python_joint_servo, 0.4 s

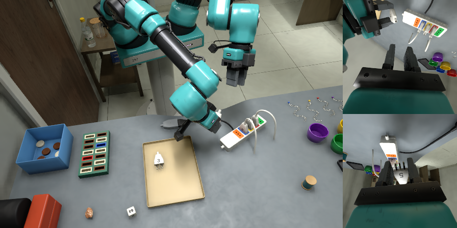R joints -14 64 55 9 63 -105, 780 -16 120, -5 46 -88, -91 -38 -15, 35. L joints -18 39 92 -22 27 47, 738 83 249, 43 -27 -86, -19 91 -38, 24. Camera 1240 -261 799, -63 15 -76, 32 94 -8
right.servo_j([-0.244, 1.112, 0.962, 0.160, 1.091, -1.825])
right.gripper.move(0.035)
left.servo_j([-0.308, 0.678, 1.612, -0.387, 0.472, 0.826])
left.gripper.move(0.024)

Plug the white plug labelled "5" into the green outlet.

right.servo_j([-0.225, 1.157, 0.829, 0.518, 1.219, -1.802])
right.gripper.move(0.000)
left.servo_j([-0.300, 0.720, 1.599, -0.403, 0.443, 0.839])
